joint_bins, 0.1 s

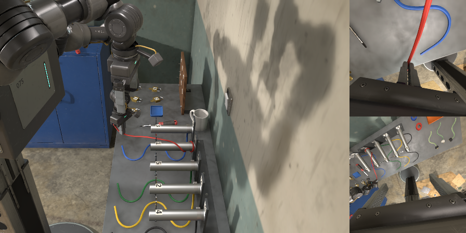R joints 141 7 -104 92 -82 50 172, 454 -66 620, 0 0 -100, 0 -100 0, 110. L joints 65 64 -124 119 -41 -34 -69, 272 400 60, 1 0 -100, -38 -93 0, 4. Torso joints 924. Camera 677 -771 1133, -10 78 -62, 98 17 5

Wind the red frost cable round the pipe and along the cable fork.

128 128 128 128 128 128 128 255 124 124 129 121 132 130 126 0 128
